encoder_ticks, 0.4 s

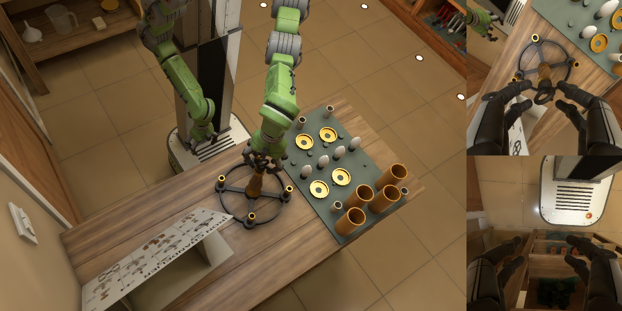R joints -9 -34 -3 102 158 76 73, 172 -186 702, 0 0 -100, -8 100 0, 70, tips 18 -43 147, 18 43 147, -18 43 147, -18 -43 147. L joints -41 38 31 46 115 154 11, 506 -178 1097, 0 0 -100, 82 57 0, 39, tips 18 27 146, 18 -28 147, -18 -27 146, -18 28 147. Torso joints 825. Base. Camera 833 -576 2029, -36 31 -88, 53 84 8
1950,1656,2013,3210,3850,2913,2875,70,18,-43,147,18,43,147,-18,43,147,-18,-43,147,1578,2483,2396,2575,3357,3798,2171,39,18,27,146,18,-28,147,-18,-27,146,-18,28,147,825,0,0,2048

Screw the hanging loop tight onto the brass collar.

1950,1660,2007,3210,3851,2910,2875,70,18,-43,147,18,43,147,-18,43,147,-18,-43,147,1578,2480,2404,2564,3368,3784,2408,16,18,15,146,18,-16,147,-18,-16,146,-18,15,147,826,0,0,2048
